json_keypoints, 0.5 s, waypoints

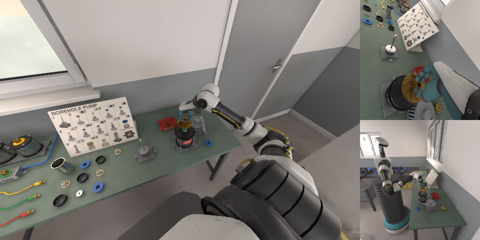R 443 -356 224, 0 1 -100, 86 52 0, 15, tips 14 32 124, 24 61 125, 5 63 125, -10 43 56, -22 42 51. Base. Head -35 45. Camera 61 -53 716, 57 -40 -71, -57 -82 0
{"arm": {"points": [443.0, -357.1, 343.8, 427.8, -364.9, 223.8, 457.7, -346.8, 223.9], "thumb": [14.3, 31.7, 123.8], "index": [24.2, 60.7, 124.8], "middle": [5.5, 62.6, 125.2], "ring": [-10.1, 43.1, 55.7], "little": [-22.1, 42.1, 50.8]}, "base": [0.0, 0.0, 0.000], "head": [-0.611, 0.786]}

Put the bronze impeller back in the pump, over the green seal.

{"arm": {"points": [441.4, -357.4, 336.6, 432.6, -361.3, 216.5, 450.0, -350.8, 216.6], "thumb": [16.4, 50.4, 117.7], "index": [22.6, 52.3, 121.7], "middle": [5.3, 52.8, 120.9], "ring": [-10.2, 43.3, 55.6], "little": [-21.8, 42.1, 50.7]}}
